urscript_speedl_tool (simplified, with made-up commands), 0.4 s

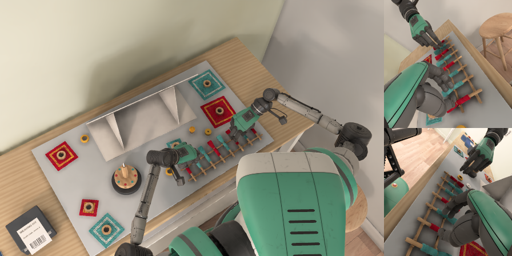R 302 1386 722, -9 99 -7, -82 -11 -56, 28, tips 15 25 125, 24 68 126, 6 68 125, -10 41 66, -21 39 59. L 98 1373 587, 10 99 7, -81 12 -57, 13, tips 16 -36 122, 23 -63 124, 6 -64 124, -10 -40 65, -21 -39 59. Base. Camera 2261, 7 88 47, 100 -8 0

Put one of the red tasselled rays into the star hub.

right: speedl(in_tool([0.000, 0.000, 0.000, 0.00, 0.00, 0.00]), a=5)
right: rq_move(182)
right: set_thumb([0.000, 0.000, 0.000])
right: set_index([0.000, 0.000, 0.000])
right: set_middle([0.000, 0.000, 0.000])
right: set_ring([0.000, 0.000, 0.000])
right: set_little([0.000, 0.000, 0.000])
left: speedl(in_tool([0.002, -0.002, 0.020, -0.01, 0.00, 0.02]), a=5)
left: rq_move(184)
left: set_thumb([0.000, 0.000, 0.000])
left: set_index([0.000, 0.000, 0.000])
left: set_middle([0.000, 0.000, 0.000])
left: set_ring([0.000, 0.000, 0.000])
left: set_little([0.000, 0.000, 0.000])
set_base([0.000, 0.000, 0.000])
